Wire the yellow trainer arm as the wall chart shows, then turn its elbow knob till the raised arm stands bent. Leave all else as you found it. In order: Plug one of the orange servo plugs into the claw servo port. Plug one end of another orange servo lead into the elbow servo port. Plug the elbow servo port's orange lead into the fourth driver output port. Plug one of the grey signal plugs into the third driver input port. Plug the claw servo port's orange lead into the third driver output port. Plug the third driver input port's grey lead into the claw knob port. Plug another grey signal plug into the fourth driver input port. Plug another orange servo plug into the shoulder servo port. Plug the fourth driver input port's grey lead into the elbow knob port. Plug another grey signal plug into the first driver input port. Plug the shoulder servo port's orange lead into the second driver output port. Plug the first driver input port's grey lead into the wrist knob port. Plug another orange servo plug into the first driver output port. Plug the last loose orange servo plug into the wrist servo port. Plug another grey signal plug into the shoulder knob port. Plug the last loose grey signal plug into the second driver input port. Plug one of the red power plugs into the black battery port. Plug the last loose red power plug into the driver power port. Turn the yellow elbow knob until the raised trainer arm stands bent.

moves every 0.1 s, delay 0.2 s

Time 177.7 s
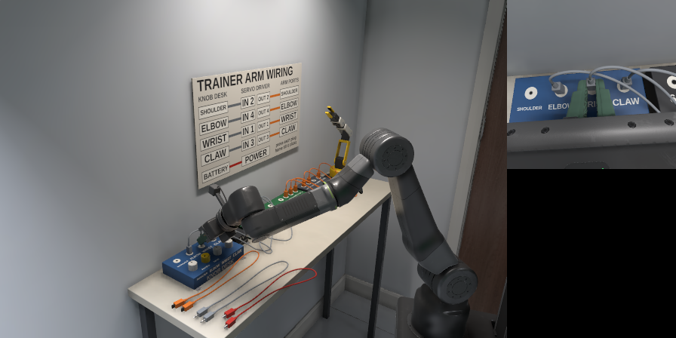C520 R464649501443570543561500579011e583574477

hold
R501501501
R501498501
hold
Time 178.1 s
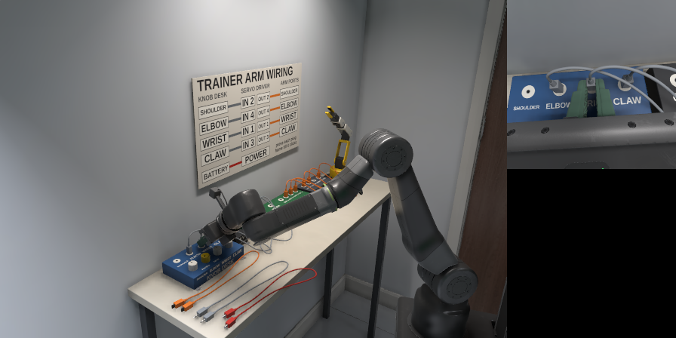C520 R464650501443569543561500580011e582574477

R501497501
hold
hold
R501497501500500501515
R501497501500500501506
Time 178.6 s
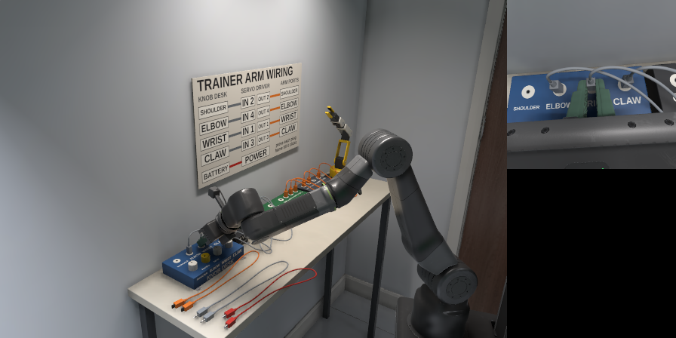C520 R464650501444571543561500579011e582574477

hold
hold
hold
hold
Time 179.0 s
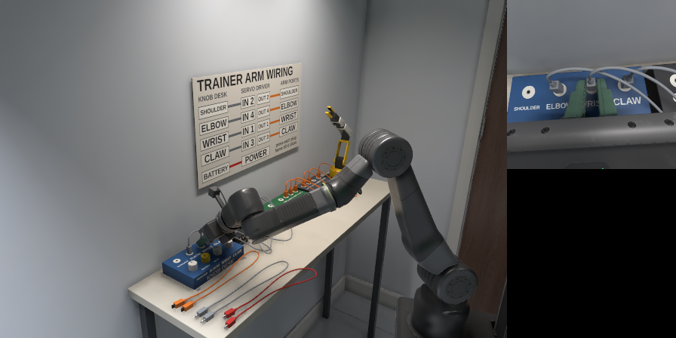C520 R464650501443570543561501579025e582574477

hold
R501500500
hold
hold
hold
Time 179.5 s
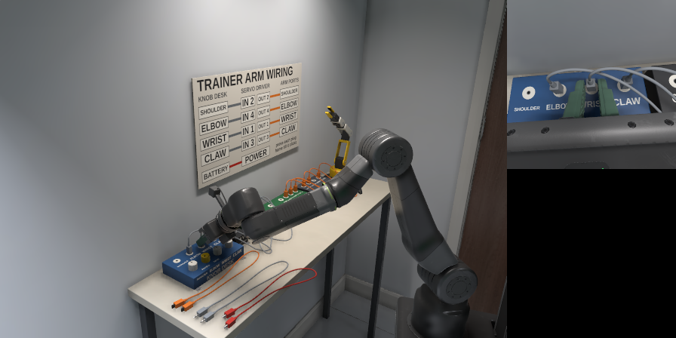C520 R464650502443570543561501579017e582574477

R505494497
R509489494500501500500
R512484489497503500500
R513481486493505499500
R512480485489507499500
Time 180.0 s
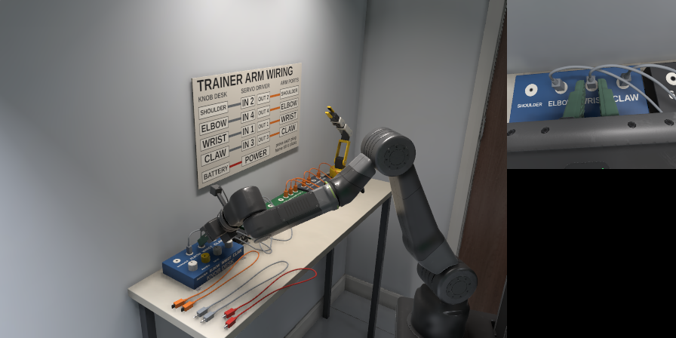C520 R466647500443570543561501579017e584573477

R510484486486510499504
R509485486485511498500
R508485485485511498500
R508486485485511498500
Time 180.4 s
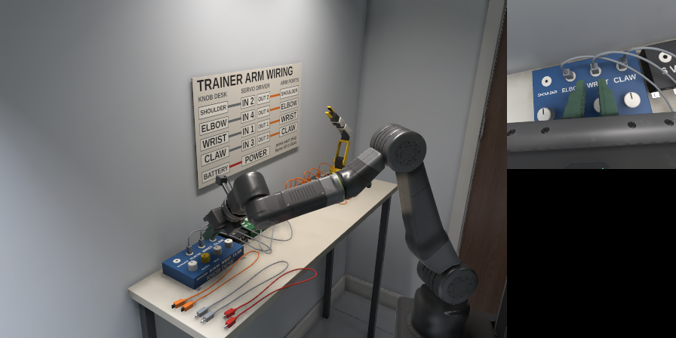C520 R471640494449577538570511571017e589571475

R507487486485511498500
R504489485484511498500
R501493484484511499500
R497499483485511499500
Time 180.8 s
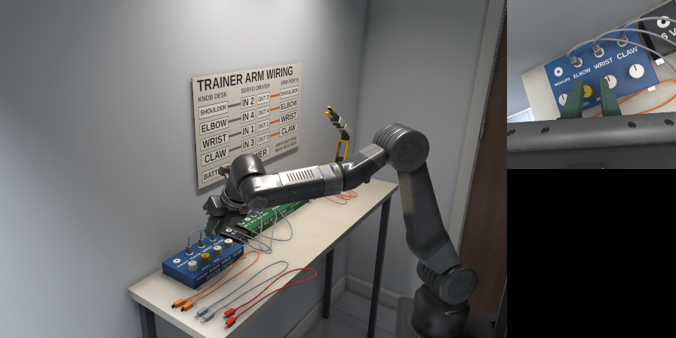C520 R473635488456585529579522557021e590570475

R494502482485511498500
R493503481484511498500
R493504481484511499500
R493503481485510499500
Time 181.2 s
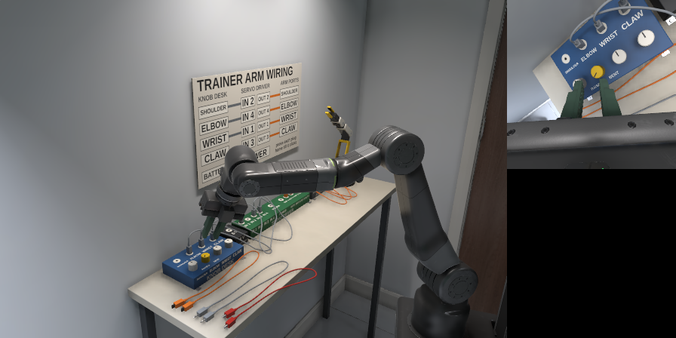C520 R472633479462592513589532533021e586572474

R493503481485510498500
R493503482484511498500
R493503482484511499500
R493504481485511499500
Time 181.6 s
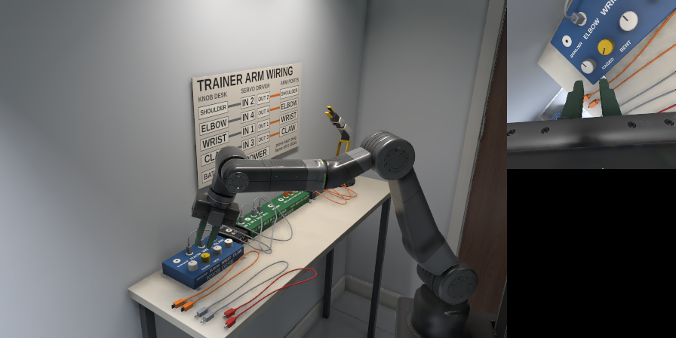C520 R469635472465594500593535514021e581575474

R493503481485511499500
R492503481484511499500
R493503482484511499500
R493505482485511498500
